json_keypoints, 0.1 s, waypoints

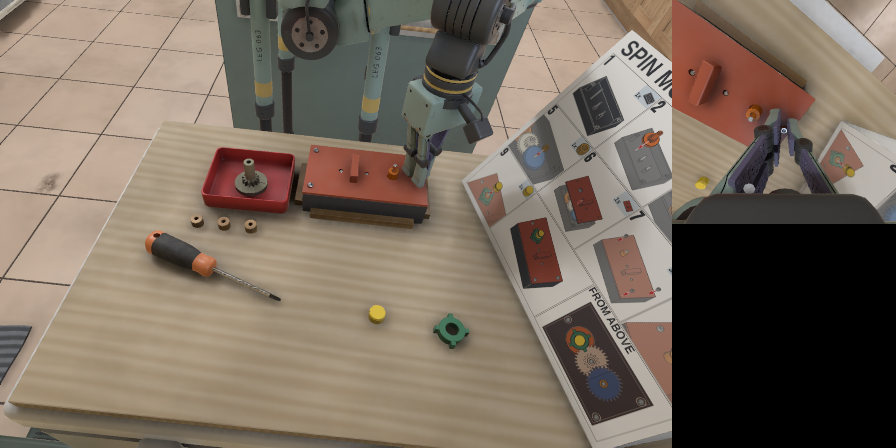R 542 229 79, 0 0 -100, -61 79 0, 7. Base. Camera 1032 135 516, -63 -3 -78, -14 99 7
{"arm": {"points": [542.4, 229.3, 199.0, 550.4, 218.1, 79.0, 533.8, 239.9, 79.0]}, "base": [0.0, 0.0, 0.000]}

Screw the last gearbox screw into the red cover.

{"arm": {"points": [542.1, 234.2, 199.0, 541.1, 224.0, 79.0, 543.3, 243.9, 79.0]}, "base": [0.4, -0.6, 0.000]}
